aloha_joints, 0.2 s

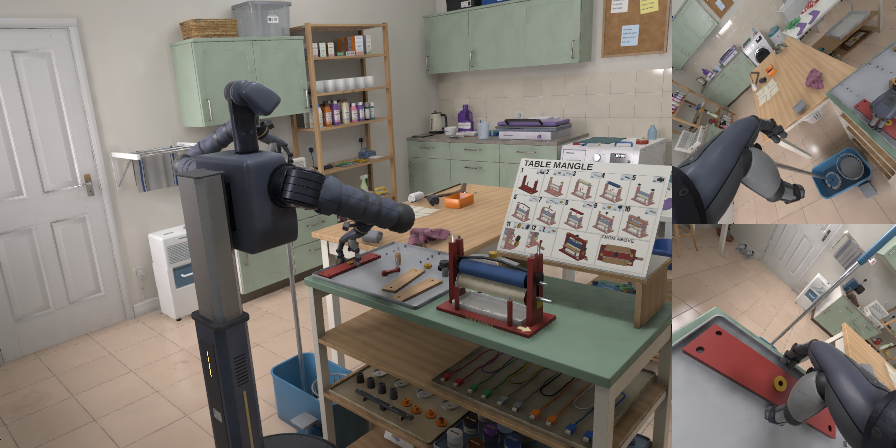R joints 64 16 -87 80 87 -49 -35, 488 77 31, 0 0 -100, -1 100 0, 68, tips 15 5 125, 23 88 125, 6 88 125, -10 40 66, -21 39 60. L joints 75 83 -38 128 86 -94 42, 411 346 388, 0 1 -100, -100 0 0, 75, tips 15 -2 125, 24 -92 125, 6 -92 126, -10 -40 66, -21 -40 59. Torso joints 779. Base. Camera -815 -1355 701, 63 73 -26, 74 -67 -8
[1.317, 1.453, -0.662, 2.233, 1.502, -1.640, 0.728, 0.78, 0.015, -0.002, 0.125, 0.024, -0.092, 0.125, 0.006, -0.092, 0.126, -0.010, -0.040, 0.066, -0.021, -0.040, 0.059, 1.118, 0.282, -1.520, 1.399, 1.512, -0.856, -0.604, 0.71, 0.015, 0.005, 0.125, 0.023, 0.088, 0.125, 0.006, 0.088, 0.125, -0.010, 0.040, 0.066, -0.021, 0.039, 0.060, 0.779, 0.000, 0.000, 0.000]

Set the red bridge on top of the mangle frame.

[1.317, 1.453, -0.661, 2.234, 1.502, -1.640, 0.728, 0.78, 0.015, -0.002, 0.125, 0.024, -0.092, 0.125, 0.006, -0.092, 0.126, -0.010, -0.040, 0.066, -0.021, -0.040, 0.059, 1.106, 0.284, -1.521, 1.391, 1.510, -0.847, -0.617, 0.71, 0.015, 0.005, 0.125, 0.023, 0.088, 0.125, 0.006, 0.088, 0.125, -0.010, 0.040, 0.066, -0.021, 0.039, 0.060, 0.779, 0.000, 0.000, 0.000]
